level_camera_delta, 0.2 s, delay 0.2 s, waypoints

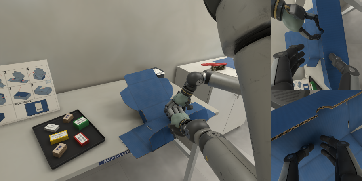R 211 554 721, -37 93 -8, -90 -37 -22, 17, tips 0 -16 142, 23 18 146, 0 18 146, -23 18 146. L 173 481 597, -13 50 85, 8 86 -50, 69, tips 0 44 145, 23 -43 147, 0 -43 147, -23 -43 147. Base. Camera 577, 1 48 88, 100 -2 0

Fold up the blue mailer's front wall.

R503515497499501500533t500467507i500498500m500498500r500498500 L482532526501500500495t500495500i500500500m500500500r500500500 B500500500
